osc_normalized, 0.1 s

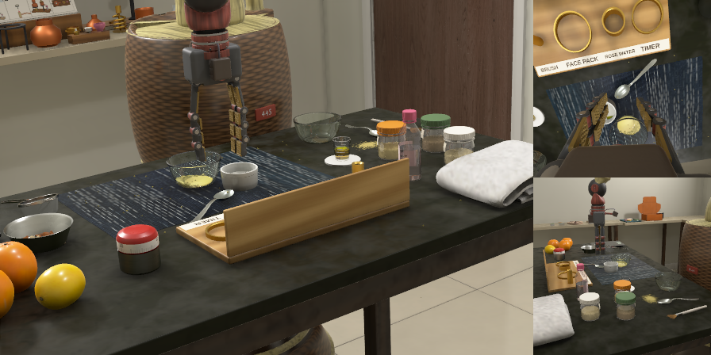R 468 -352 100, 1 -1 -100, -31 -95 0, 59. Camera 1656 -1291 540, -71 63 -32, 68 73 -6

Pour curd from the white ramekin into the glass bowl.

[-0.025, 0.053, 0.002, 0.000, -0.001, 0.176, -0.33]
